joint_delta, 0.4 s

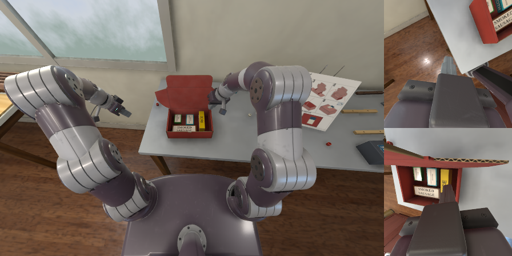R joints -4 14 29 90 28 33 -30, 515 -101 160, 27 28 -92, 23 -95 -22, 0. L joints 31 19 20 93 28 49 -91, 457 338 165, 23 -28 -93, -65 -75 7, 0. Torso joints 705. Base. Head 0 57. Camera 12 1 718, 54 0 -84, 0 -100 0

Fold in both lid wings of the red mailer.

R667547494402605643240501 L398558473437625512732501 B500500500
